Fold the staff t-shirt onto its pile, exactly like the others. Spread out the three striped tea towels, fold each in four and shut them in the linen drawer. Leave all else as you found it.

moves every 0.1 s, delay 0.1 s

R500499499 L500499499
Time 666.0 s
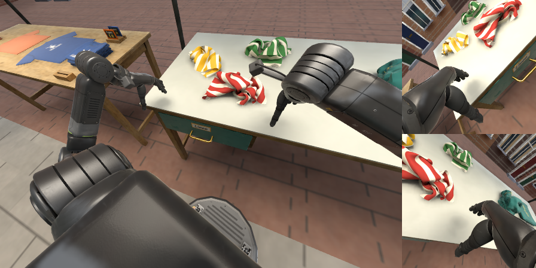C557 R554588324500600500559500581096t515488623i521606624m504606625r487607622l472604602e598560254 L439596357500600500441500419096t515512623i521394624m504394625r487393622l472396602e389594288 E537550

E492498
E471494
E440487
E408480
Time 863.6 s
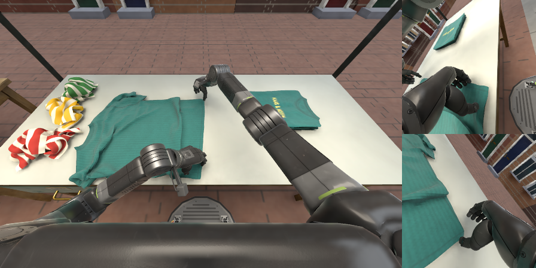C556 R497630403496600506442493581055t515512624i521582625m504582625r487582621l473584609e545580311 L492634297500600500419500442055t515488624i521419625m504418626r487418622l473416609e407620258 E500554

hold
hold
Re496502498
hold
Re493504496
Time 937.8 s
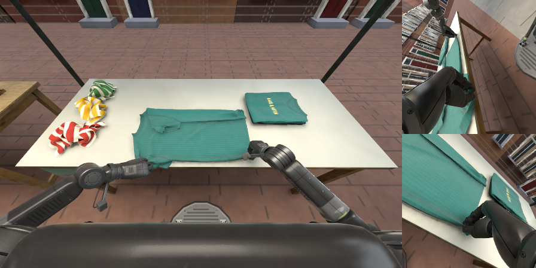C554 R560652326500600500499500600000t515538626i523553626m505553626r488547622l473549609e609612240 L437651304500593538402507484000t515464625i522448626m502450626r487453622l472451609e371587223 E500554

hold
L501500499
hold
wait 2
R500498503499500500500 L500492504499499500500
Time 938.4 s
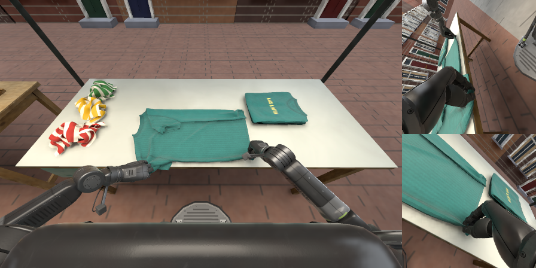C554 R560652326500600500499500600000t515538626i523553626m505553626r488547622l473549609e609612240 L437651302500593538402507484000t515464625i522448626m502450626r487453622l472451609e371586222 E500554

R500495505497500499500 L500485508497498500500
R501492507495499499500 L501479513496498500500
R501491508494499500500 L501477516496498500500
R501491509494499500500 L500475518496497500500
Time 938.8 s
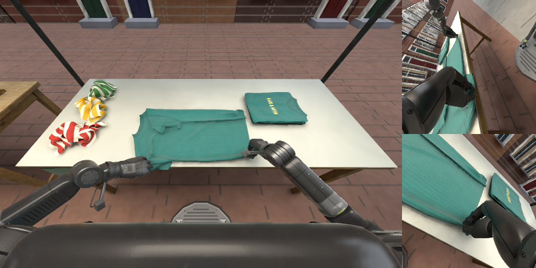C554 R560650327501600496499504600000t515538626i523553626m505553626r488547622l473549609e609612243 L437646305500594535402506482000t515464625i522448626m502450626r487453622l472451609e370586225 E500554

R500491509494499500500 L500476519496497500500
R500492509494499500500 L501477520495497499500
R500492509494499500500 L500478521495497499500
R500492510494499499500 L500479523496497500500
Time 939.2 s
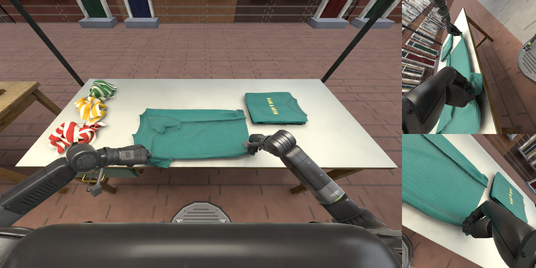C554 R560646331501599487498513599000t515538626i523553626m505553626r488547622l473549609e608611253 L437635313499596528403506477000t515463625i522448626m502450625r487453622l472451609e369586235 E500554

R500492511494499499500 L500480524496497500500
R501493512494499500500 L501481526496497499500
R501494512494499500500 L500483526496497500500
R501495512494499500500 L500486527496498500500
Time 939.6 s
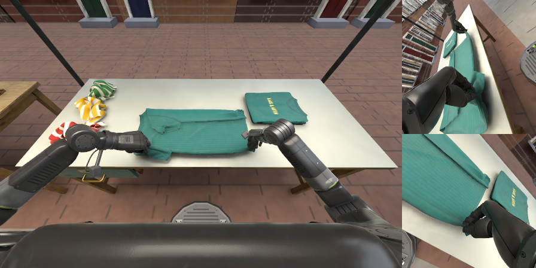C554 R560643334502598479496521598000t515538626i523553626m505552626r488547622l473549609e606611259 L437628321498597523404505473000t515463625i522448626m502450625r487453622l472451609e371589243 E500554

R500496512495499500500 L500488527495498500500
R500496513495499499500 L501489528496497500500
R501496513494499499500 L501490529496497500500
R500497513494499500500 L500492530496497500500
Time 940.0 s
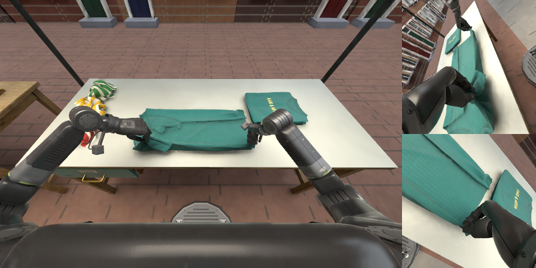C554 R560642339503596472495529596000t515538626i523553626m505552626r488547622l473549609e603610267 L437623332498599516405503469000t514463625i522448626m502450625r487453622l472451609e376593256 E500554

R500498513494499500500 L500494530496497500500
R500499512495499500500 L500497529496497500500
R501500512495499499500 L500500529496497500500
R501501512494499499500 L500502529496497500500
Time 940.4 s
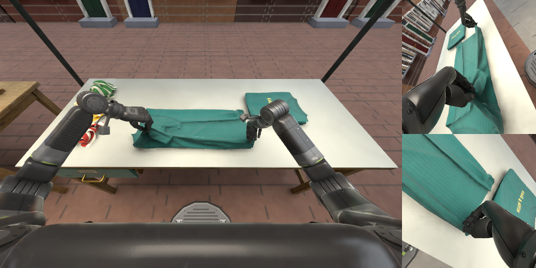C554 R560641344504593463494538592000t515538626i523553626m505552626r488547622l473549609e598608276 L436621346498600508406501465000t514463625i522448626m502450625r487453622l472451609e383595271 E500554

R500501513494498500500 L500504529496497500500
R500502513495499500500 L500505529496497499500
R501503512495499500500 L500507528496497500500
R501503510494499499500 L500509527497497500500
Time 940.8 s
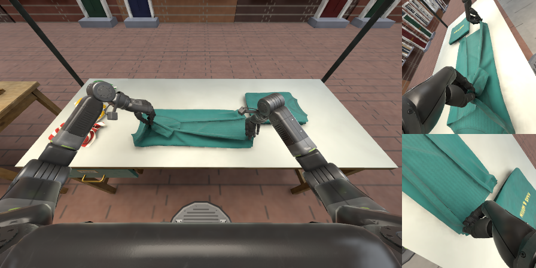C554 R560642349505589456493545589000t515538626i523553626m505552626r488547622l473549609e595606281 L436623357498600502408499461000t514463625i522448626m502450625r487453622l472451609e389595279 E500554

R500504510494499499500 L500511526497497500500
R500505510495499500500 L500514524496497500500
R500506510495499500500 L500516524496497500500
R500507510495499499500 L500517523496497500500
